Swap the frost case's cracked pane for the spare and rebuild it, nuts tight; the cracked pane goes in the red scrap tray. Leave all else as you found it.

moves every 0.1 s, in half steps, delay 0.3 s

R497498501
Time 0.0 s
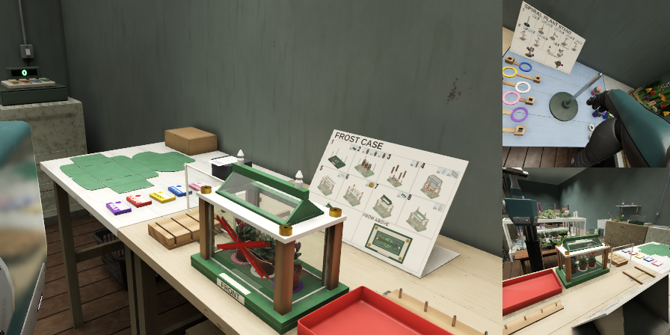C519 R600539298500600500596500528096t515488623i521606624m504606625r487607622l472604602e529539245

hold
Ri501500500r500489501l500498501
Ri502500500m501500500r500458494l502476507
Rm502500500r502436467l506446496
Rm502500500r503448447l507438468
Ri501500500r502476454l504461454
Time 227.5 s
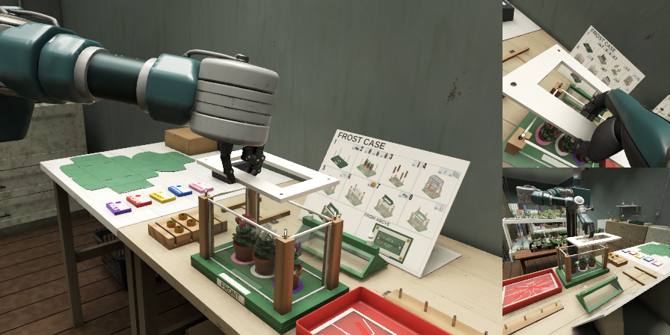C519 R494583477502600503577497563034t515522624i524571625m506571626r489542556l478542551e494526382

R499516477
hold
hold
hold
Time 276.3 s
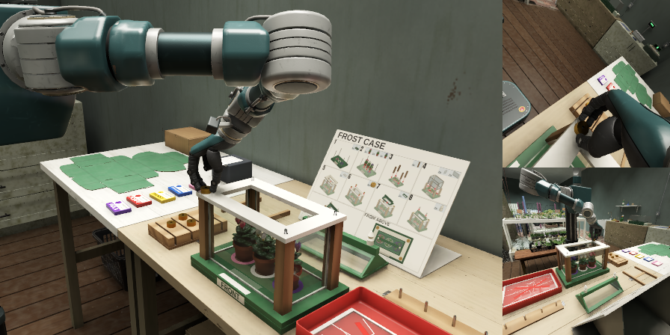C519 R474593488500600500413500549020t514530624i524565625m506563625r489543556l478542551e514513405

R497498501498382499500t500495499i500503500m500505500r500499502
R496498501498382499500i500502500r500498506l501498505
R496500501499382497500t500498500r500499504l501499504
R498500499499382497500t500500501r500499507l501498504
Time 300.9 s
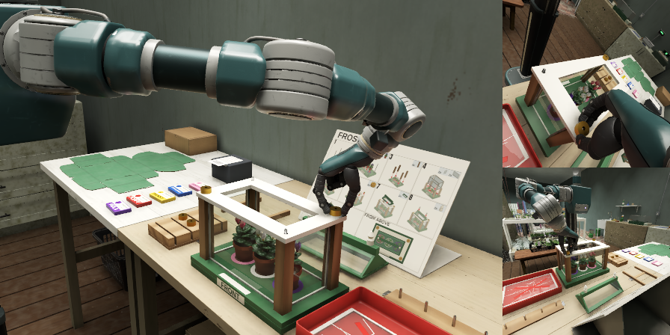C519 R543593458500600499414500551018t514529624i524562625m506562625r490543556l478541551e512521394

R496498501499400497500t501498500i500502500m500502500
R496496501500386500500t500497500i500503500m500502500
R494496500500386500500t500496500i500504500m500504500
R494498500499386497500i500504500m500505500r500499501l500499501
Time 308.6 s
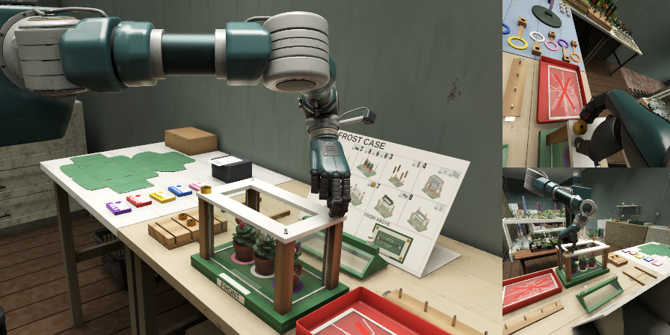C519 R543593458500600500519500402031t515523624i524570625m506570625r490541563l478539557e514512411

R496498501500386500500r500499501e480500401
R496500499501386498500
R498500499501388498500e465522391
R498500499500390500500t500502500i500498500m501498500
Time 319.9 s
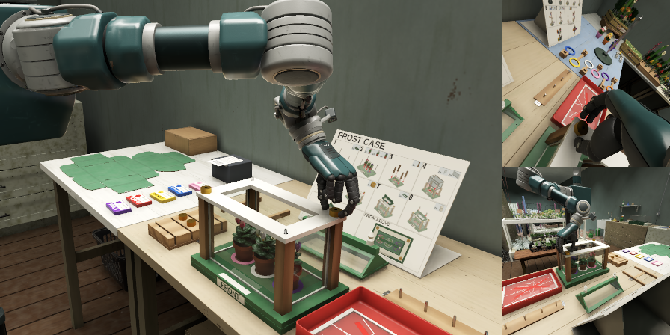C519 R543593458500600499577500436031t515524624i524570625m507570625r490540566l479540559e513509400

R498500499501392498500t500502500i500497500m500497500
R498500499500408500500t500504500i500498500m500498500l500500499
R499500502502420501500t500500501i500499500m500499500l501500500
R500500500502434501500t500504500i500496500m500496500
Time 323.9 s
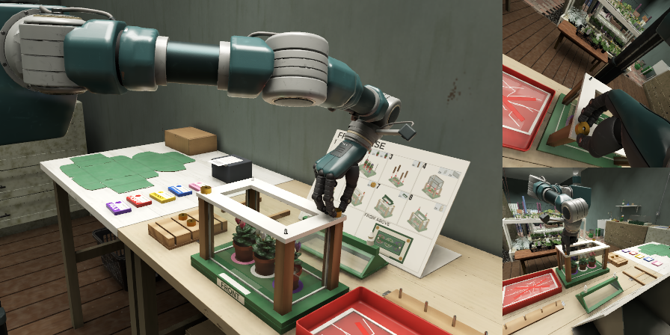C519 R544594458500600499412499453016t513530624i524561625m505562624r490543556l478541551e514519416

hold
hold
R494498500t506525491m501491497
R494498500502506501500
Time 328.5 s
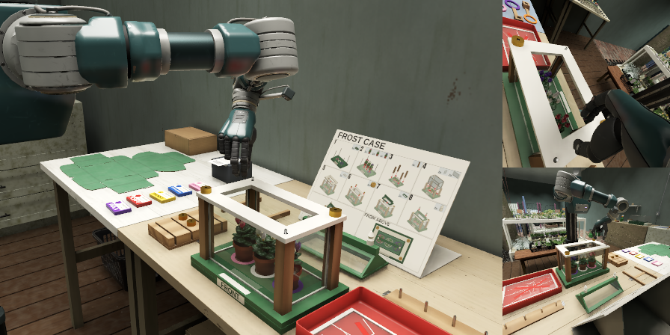C519 R493585500499600500483500401039t515520624i523574625m506574625r490540566l478539560e505514450

R415504571500430500500e443538563
R419520566500424500500t500499500i500501500m500501500
R427544560500414500500
R443570544500412500500
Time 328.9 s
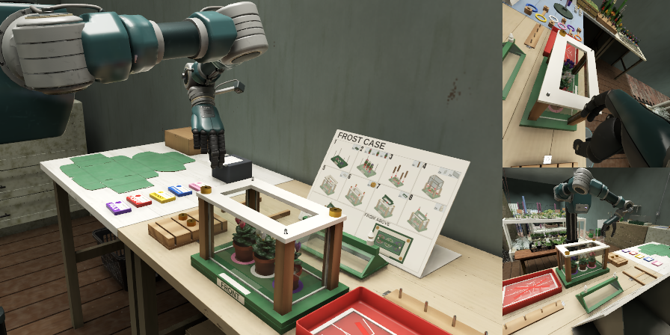C519 R475586516500600500534500406039t515520624i523574625m506574625r490540566l478539560e491509469

R466592525503416499500
R486606510502422501500e520646465
R498612499500428500500e533712427
R509608492503438499500e520662427
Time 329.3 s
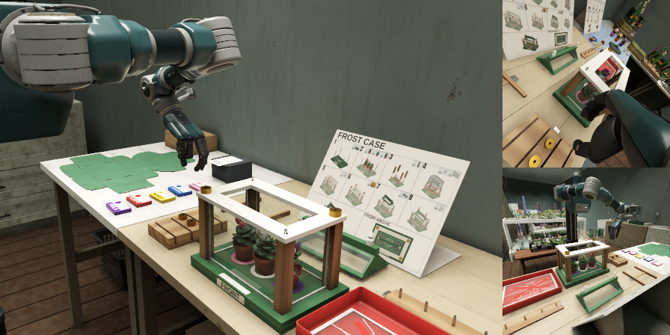C519 R460592528499600499578500438040t515519624i523574625m506574626r490540566l478539560e479515481

R504590493503446499500e510588446
R499564496503460499500e508548465
R499532497
R503508499
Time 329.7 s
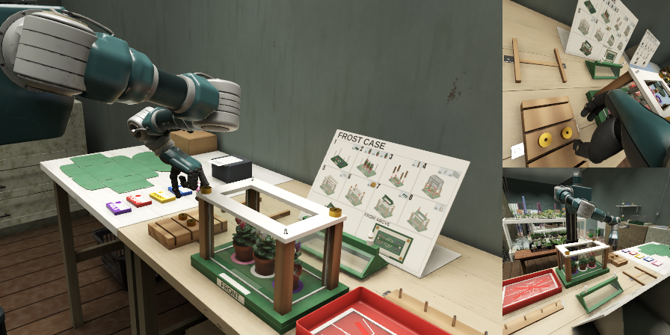C519 R457617531500600499600500495040t515519624i523575625m506575626r490540566l478539560e482545471

R503500499500500500500
R501500498
hold
hold
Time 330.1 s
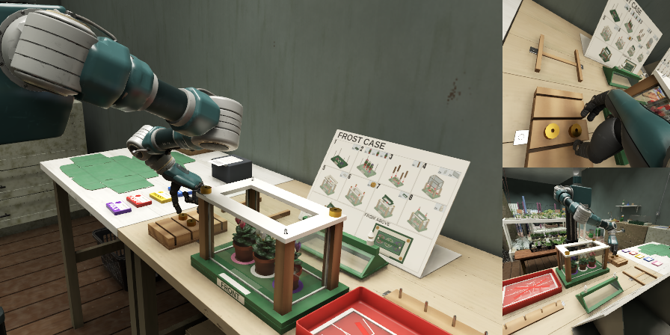C519 R457626530500600500599500513040t515519624i523575625m506575626r490540566l478539560e483552467

hold
hold
R501500498
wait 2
R498500499
hold
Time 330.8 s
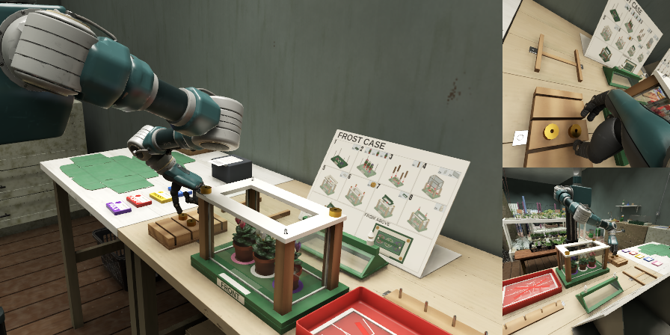C519 R458626530500600500599500514040t515519624i523575625m506575626r490540566l478539560e483551466

R498502499t500502500i500498500m500498500
R498514499t501505499m500497499e492522491
R498526499t500502500m500497500e486540485
R499532497500502500500t500503500i500498500m500498500e485544482
R498530499t500507499i500496499m500497499r500500498l500500498e484538484
R498520499t500503500i500495500m500496500r500500501l501500500e489524490
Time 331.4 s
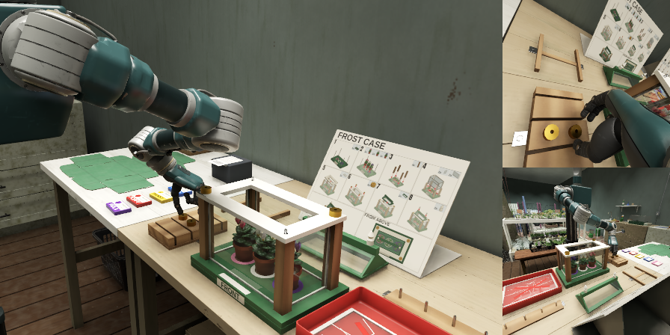C519 R458627530500600500599500514037t515521624i523573625m506573625r490540566l478539560e482553466

R498508499t500503500i500496500m500495500r500500501
R498502499t500502501i500497501l500500501
R498502499i500495500m500495500
R498502499t500503500i500495500m500495500
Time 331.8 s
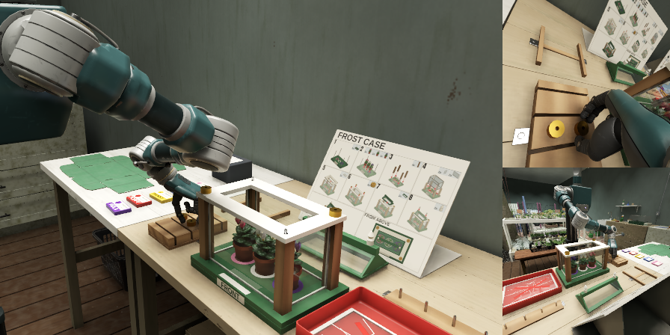C519 R458633530500600499599500513028t515527624i523569625m506570625r490540565l479539559e479561462

R498502499t500504500i500494500m500495500
Rt499500500i500495500m500501500
Ri500494500
Rt500507499i500497499m500496499r500500499
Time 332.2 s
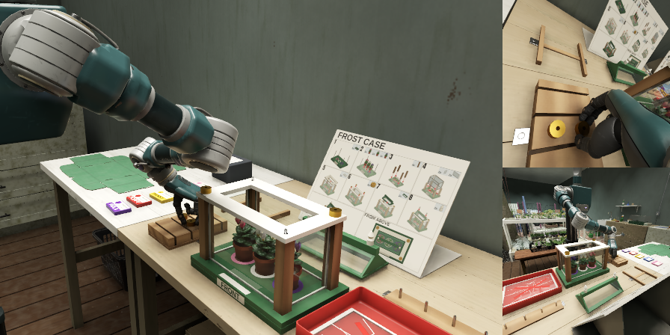C519 R458634530500600500599500513021t515528625i523564625m506564625r490540566l478539560e479561462

Rt502514496i499496498m500493498r500500497l501500497
R498496499t503520494i499494497m500490497
R498468499t502516495m500493497r500500497e515470511
R498432499t501511497i499494498m499494498r500500497l501500497e528436522
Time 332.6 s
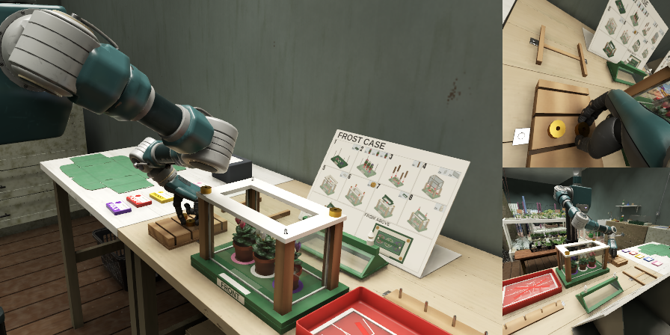C519 R458634530500600500599500513021t514527625i524561626m506565625r490540566l478539560e479561462

R497404501t501512497m499493497e534418524
R498392499t501514496i498493498m499492497r500500497e534406524
R496386499t501516495r500500497l500500498
R499386497500498500500t501517495i499492498m500492497l500500498e526416511
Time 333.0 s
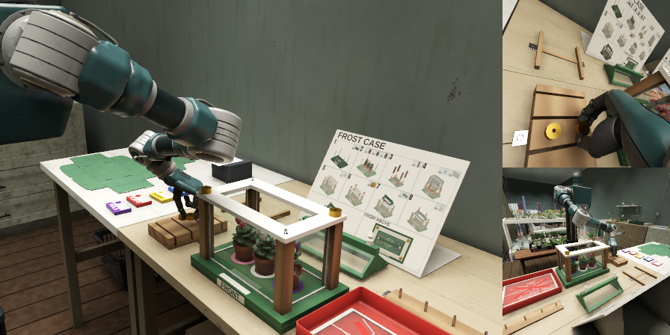C519 R458627530500600500599500513017t516530624i524561625m507563625r491540562l479539556e482555465

R511390493500494500500i499492497r499501497e532410498
R528398486500486500500t501516495l500501498
R556424472498472499500
R583456460498460499500
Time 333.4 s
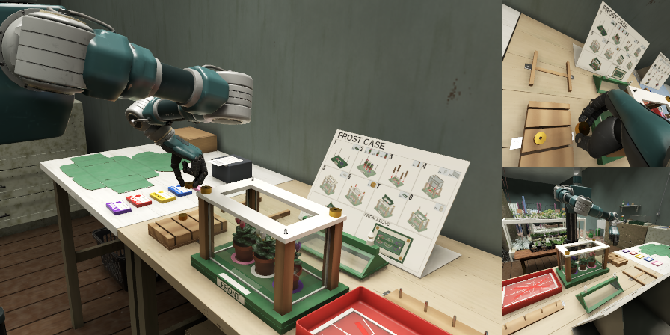C519 R458603530500600500599500514017t516530624i523561626m506563625r491540559l479539553e489536468

R598480453500454500500r500501499l500501499
R601494449500450500500
R599498451500450500500
R594500453500452500500r500502499l500501500
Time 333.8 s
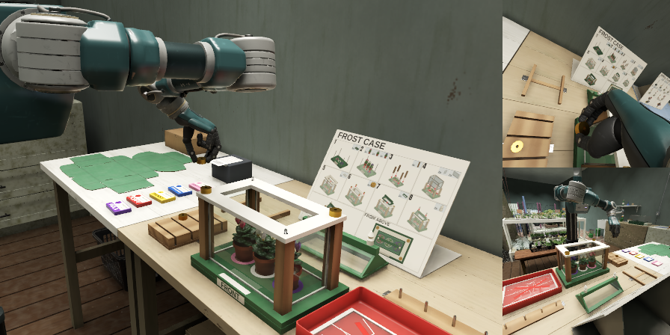C519 R467587526500600500596500528017t516530624i524561625m506563625r490541557l479540552e501520457

R578508463498460499500
R558514473499470497500
R530510487501484498500
hold
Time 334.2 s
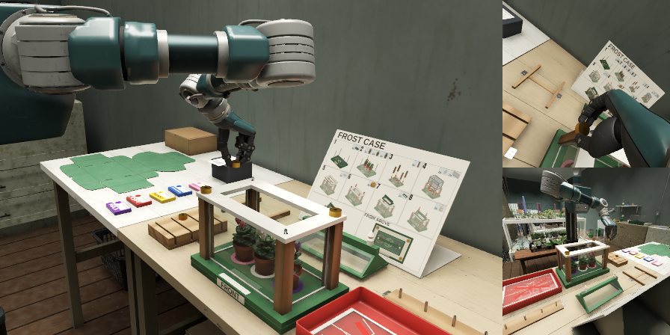C519 R492586514500600500576500565017t516530624i524561625m506563625r490542556l478541551e513514428

Rt501514496i499494498
R496500501500500500500t501511497i499495499m500494498
hold
Rm500494497
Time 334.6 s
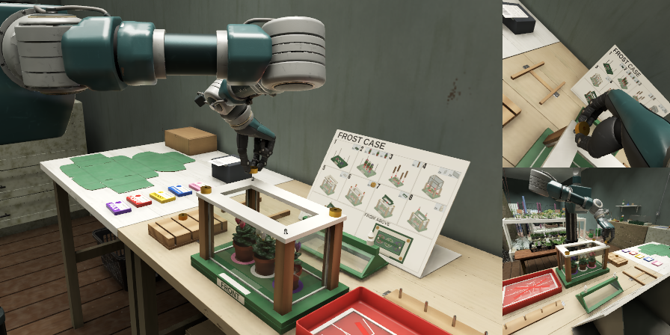C519 R500588510500600500566500575017t516530624i524561625m506563625r490543556l478542551e514514418

Rt500511497i499494498
R498504499
R498508499
R496510499
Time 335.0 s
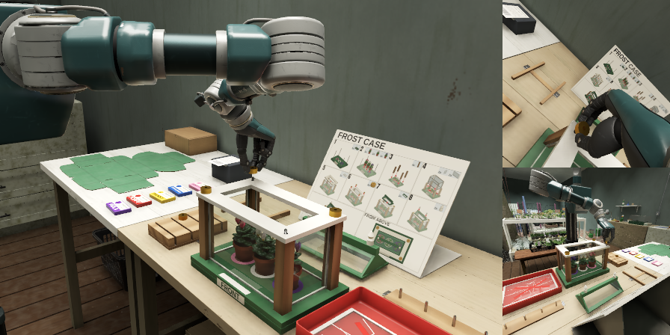C519 R500588510500600500566500575018t516530624i524561626m507563625r490543556l478542551e514514418

R496508501
R496508501
R498506499
R498506499
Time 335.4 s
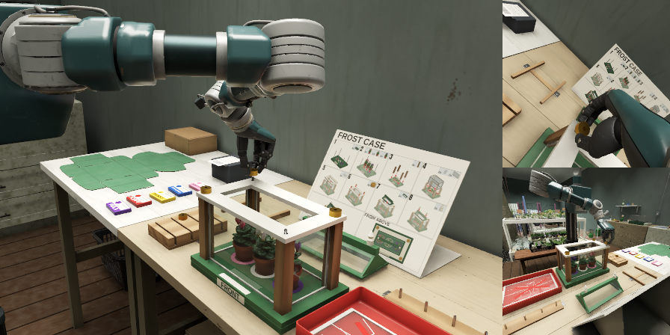C519 R500590510500600500566500575018t515530624i524561625m507563625r490543556l478542551e514515418

R496506499
R496504501
Rt501512496m499493497
Rt501513496
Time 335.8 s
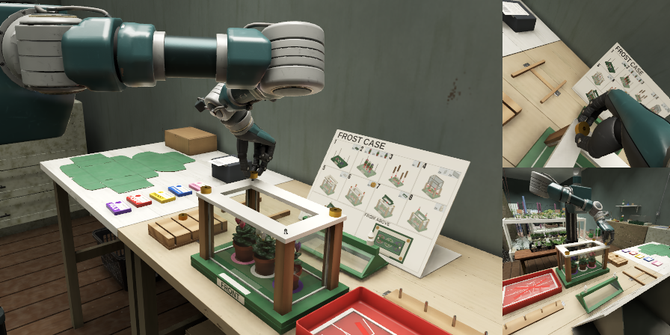C519 R501592510500600500566500575018t515530624i524561625m507563625r490543556l478542551e514516418

hold
Ri499494498
hold
R496498499500508500500
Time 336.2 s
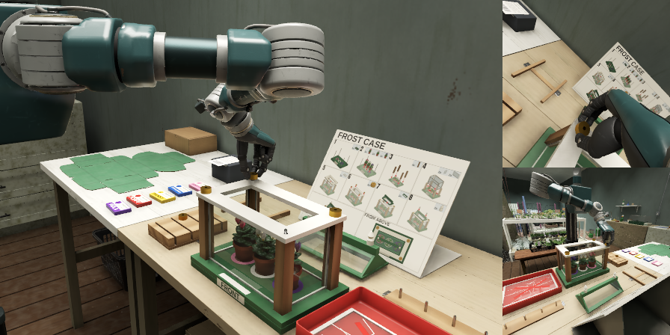C519 R500592510500600500566500575017t516530624i524561625m506563625r490543556l478542551e514517418

R496498499500548500500t500511497m500493498
R496500501500590500500t500509498i499495499m500494498
R496500501500610500500
R496500499500614500500t500510497i499494498m500493497
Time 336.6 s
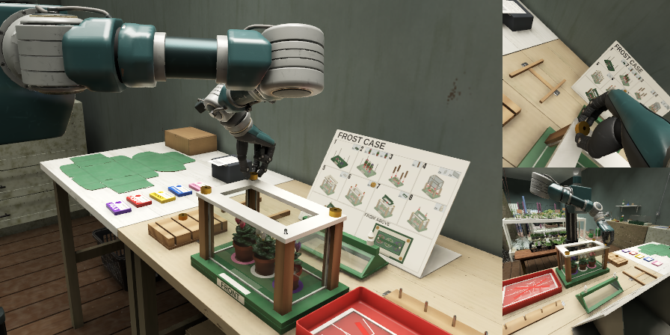C519 R500592510500600500568500573017t516530624i524561625m506563625r490543556l478542551e514517419

R496500499500616500500t500512497i499493498e470522591
R494500498499616502500e467480592
R492498497497614501500t499511497e463448591
R492498497498614499500
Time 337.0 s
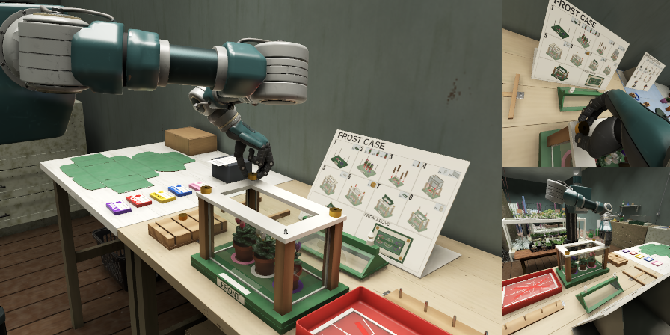C519 R501593510499600500600501496018t516530624i524562626m506563625r490543556l478542551e510523435

R494498498500614500500e466476563
R494498498502614501500
R492496497500614500500e481512525
R492498497499614502500e488514517
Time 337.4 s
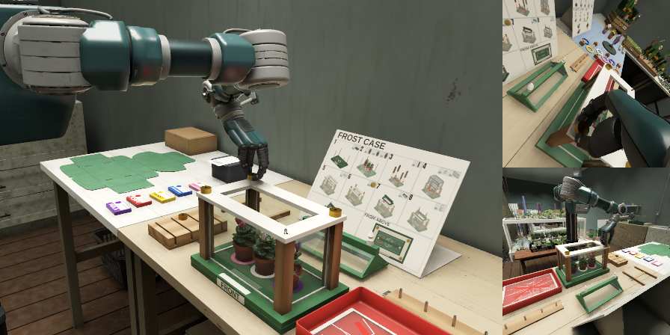C519 R501593510500600500562500421018t517530624i524562626m507563625r490543556l478542551e503519453

R492498497501614503500e499512504
R494498498502614501500i499496499m499495499
R494500498502614501500
R494498498502614501500
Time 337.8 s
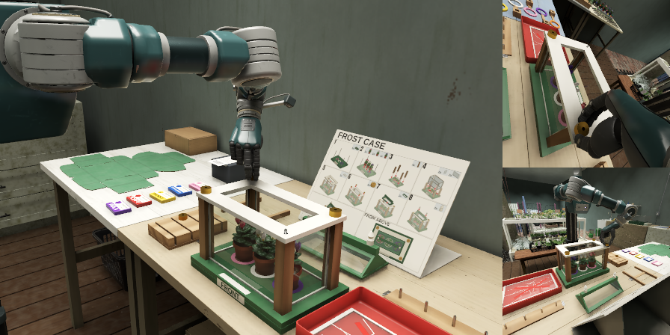C519 R501593510500600499481500402018t516528624i524560625m507562624r490543556l478542551e499518460

R494500498502616501500
R494500498502616501500
R496500499502614501500
R496500501503614499500
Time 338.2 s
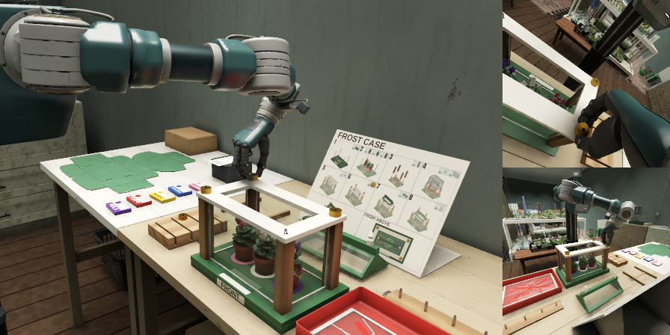C519 R501593510500600499413500450018t515528625i524560625m506561625r490543556l478542551e504522452

R496500499503616499500t504514497
R496500499504608499500t503511497i499498499m500496498
R496498499504566499500t501503499i500499499m500498499
R496498499503514499500t500499500i500500499m500499500
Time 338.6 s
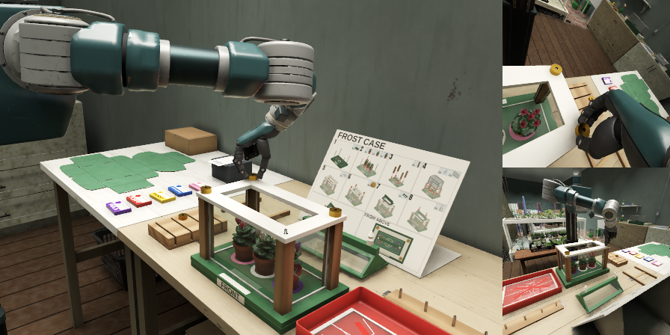C519 R500593510500600499406501534018t513528624i524559625m506562625r490543556l478542551e512522431

R497498501501454498500t500498500i500501500m500500499
R498498499501408498500t500498500i500502500m500501499
R497498501500388500500t500497500i500503501m500502500
R497498501500384500500t500494500i500507500m500506500r500499501l500499501
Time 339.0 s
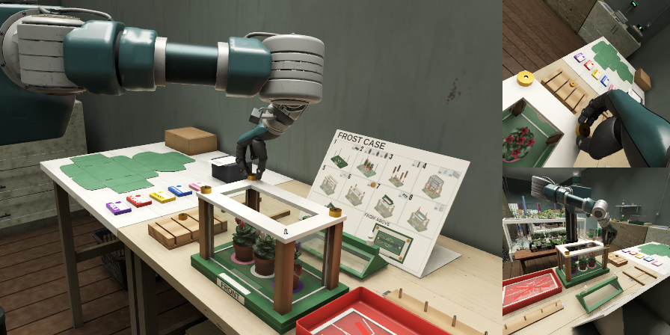C519 R500592510500600500422500563020t513527624i524560625m506564626r490543556l478542551e514520419

R496498501500384500500t501495500i500508500r500499502l500500503
R496498499499384497500t502498500r500498506l501498505
R498498499499384497500t502502500r500499504l500499503
R498498499499386497500m501501500r500499507l501498505
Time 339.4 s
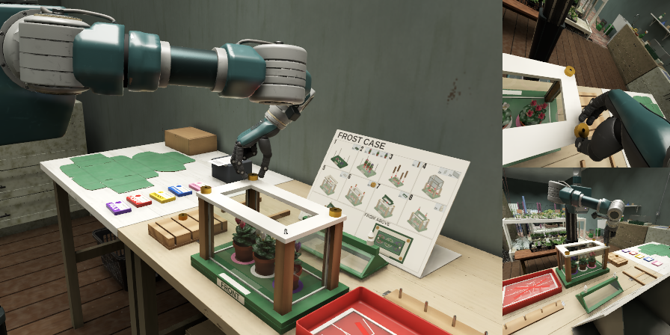C519 R500592510499600501401499486028t513523624i524565625m506567625r490543556l478541551e510524438

R498498499499386497500r500499505
R500498500501384498500l501499503
R497500501501384498500l500500502e488470523
R497500501499386497500r500500501l500500501
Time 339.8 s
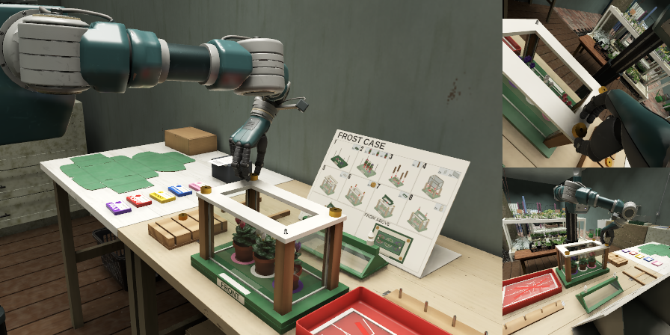C519 R500592510499600500446500416032t515523624i524570625m506570625r490541563l478539557e502522455

R497498501499386497500
R497498501501386498500
R498498499501386498500
R498498499498388499500
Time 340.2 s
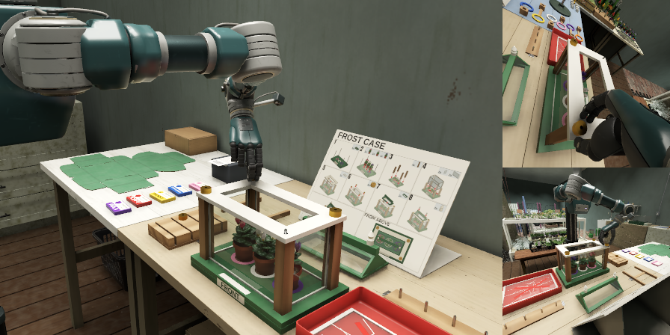C519 R500592510499600500529500404031t515524624i524570625m507570625r490540566l478539559e500516459

R497498501498388499500e522458453
R497500501500388500500
R497500501501386498500
R498500499501386498500t500503500i500498500m500498500
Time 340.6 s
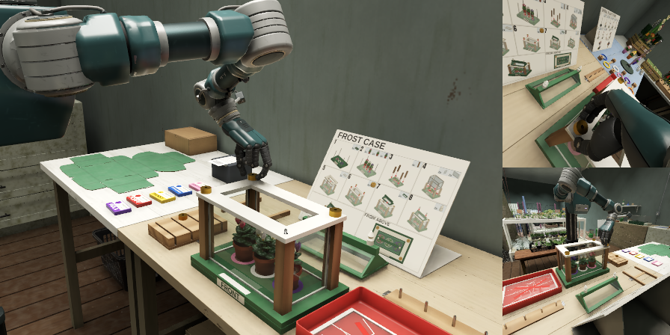C519 R500592510500600500592500460031t515524624i524570625m507570625r490540566l478539559e503507453

R498500499500388500500t500504499i500499500m500499500e530494405
R498500499498396499500t501508499i499497500m500497500r500500498l500501498
R498500499501436498500t500504500i500497500m500496500r499500500l501500500e513508441
R499498504502478501500i500496500e508518471
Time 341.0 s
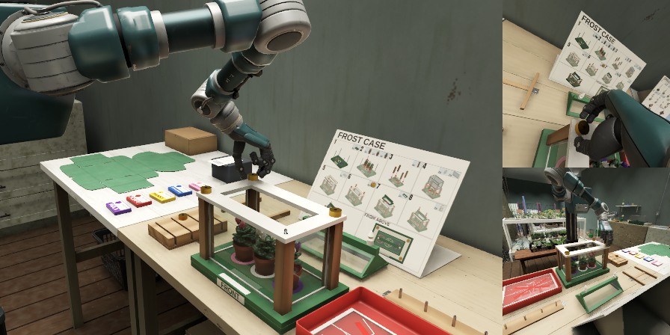C519 R500592510500600500590500544029t515525624i524569625m507569625r490540566l478539559e509500438

R497500503t499502500i500501500m500499500r500500501
R497500501500502500500t500503500m500501500
Rt500499500i500501500m499500500
Rt501503499i500496499m500497499r500500499
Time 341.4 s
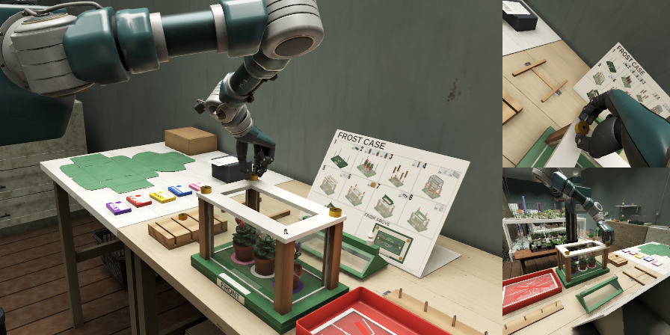C519 R500592510500600500566500575022t515529624i524566625m507566625r490540566l479539559e512501425

Rt501508498i500494499m500495499r500500497l500500498
Rt501505499i500496500m500496499
R497500501500510500500i500499500m500498499r500500497l501500497
R497500501500550500500t500505499i499499500m500497499r500500497
